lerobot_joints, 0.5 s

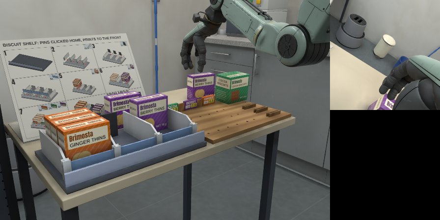R joints -11 21 95 3 -80 -3, 685 152 946, -1 0 -100, 97 26 -1, 53, tips 20 20 149, 31 92 150, 8 92 150, -14 48 80. Torso joints 712. Base. Camera -404 565 1151, 92 -25 -31, -27 -96 -1
{"j1.pos": -11.4, "j2.pos": 21.0, "j3.pos": 95.0, "j4.pos": 2.6, "j5.pos": -79.7, "j6.pos": -3.2, "grip.pos": 46, "thumb_x.pos": 19.6, "thumb_y.pos": 20.1, "thumb_z.pos": 148.8, "index_x.pos": 30.7, "index_y.pos": 91.9, "index_z.pos": 150.2, "middle_x.pos": 8.3, "middle_y.pos": 92.1, "middle_z.pos": 149.7, "ring_x.pos": -13.6, "ring_y.pos": 48.2, "ring_z.pos": 79.6, "t1.pos": 712.2, "forward.pos": 0.0, "left.pos": 0.0, "turn_left.pos": 0.0}

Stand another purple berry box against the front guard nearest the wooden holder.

{"j1.pos": -5.5, "j2.pos": 26.6, "j3.pos": 82.6, "j4.pos": 5.3, "j5.pos": -72.5, "j6.pos": -8.1, "grip.pos": 45, "thumb_x.pos": 19.5, "thumb_y.pos": 20.0, "thumb_z.pos": 148.7, "index_x.pos": 30.7, "index_y.pos": 92.4, "index_z.pos": 150.2, "middle_x.pos": 8.3, "middle_y.pos": 92.8, "middle_z.pos": 149.7, "ring_x.pos": -13.6, "ring_y.pos": 48.2, "ring_z.pos": 79.7, "t1.pos": 712.3, "forward.pos": -0.2, "left.pos": 0.0, "turn_left.pos": 0.0}
